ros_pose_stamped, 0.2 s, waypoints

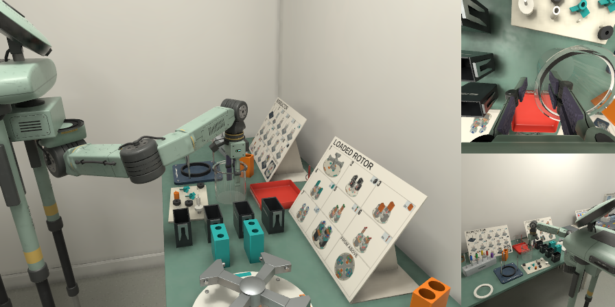R 754 -77 110, 0 4 -100, 0 100 4, 40. Base. Camera 446 -1115 624, 25 90 -36, 96 -28 -3
pose: {position: {x: 0.7540, y: -0.0773, z: 0.1104}, orientation: {x: 0.002, y: -1.000, z: -0.018, w: 0.000}}
gripper: {position: 0.0400}
base: {forward: 0.0000, left: 0.0000, turn_left: 0.000}

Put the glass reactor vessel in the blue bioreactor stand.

pose: {position: {x: 0.7540, y: -0.0773, z: 0.1114}, orientation: {x: 0.002, y: -1.000, z: -0.023, w: 0.001}}
gripper: {position: 0.0000}
